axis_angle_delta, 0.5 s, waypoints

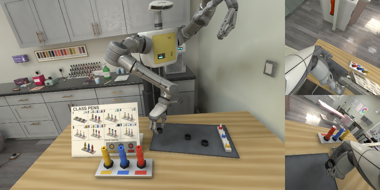R 546 -376 86, 0 0 -100, 13 -99 0, 29, tips 14 26 134, 26 71 135, 6 70 136, -11 46 60. L 694 -204 586, -42 -54 -73, -79 -17 59, 104, tips 9 10 133, 25 -112 135, 6 -113 135, -11 -113 131. Base. Camera 1109 -708 593, -83 38 -40, 46 88 -12

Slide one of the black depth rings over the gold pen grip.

right position: 5.0 -10.1 4.8; rotation: -0.50 -0.14 0.85 0.6; gripper: 1.4; thumb: 0.1 1.7 -0.4; index: -0.1 -0.8 -0.2; middle: 0.0 -0.9 -0.3; ring: 0.0 0.0 0.0
left position: 0.0 0.0 0.0
base: 0.0 0.0 0.0
